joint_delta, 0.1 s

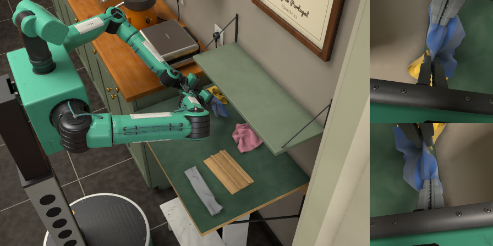R joints 81 17 -118 86 15 -45 21, 725 5 129, 76 26 -59, 62 0 79, 2. L joints 81 28 -117 91 11 -41 18, 725 82 131, 76 -27 -59, -61 0 -79, 4. Torso joints 755. Base. Camera 25 -1251 1504, 28 63 -72, 89 -45 -5

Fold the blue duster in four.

R480503504507463485514499 L475505510505459486513496
